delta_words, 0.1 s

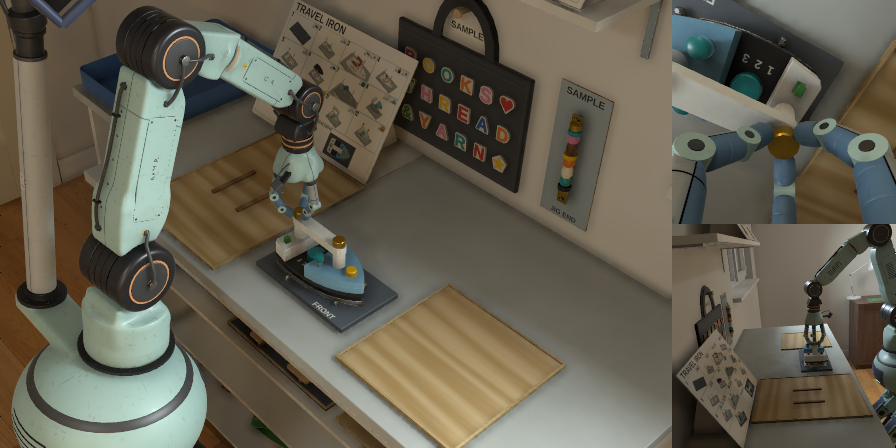R -66 1124 1463, 0 100 0, -61 0 79, 20, tips 0 -18 146, 16 8 146, -15 9 147. Base. Camera 1261, 0 62 78, 100 0 0

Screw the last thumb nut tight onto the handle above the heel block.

R right 1 cw 26 close 15t500508496i490495495m511492494
